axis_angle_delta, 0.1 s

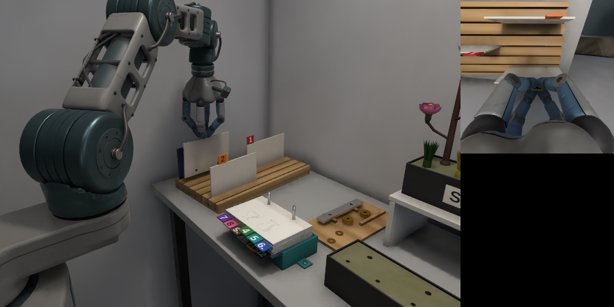R 624 296 165, 0 7 -100, -74 68 5, 3, tips 0 -10 156, 11 0 157, 0 11 156, -11 0 157. Base. Camera 112 -506 471, 56 74 -37, 79 -61 -2

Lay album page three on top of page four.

position: -0.1 -2.1 3.0; rotation: 0.99 0.05 -0.11 11.2; gripper: 0.0; thumb: 0.0 2.1 -1.4; index: -3.2 0.0 -2.4; middle: 0.0 -3.2 -2.3; ring: 3.3 0.0 -2.4
base: 0.0 0.0 0.0
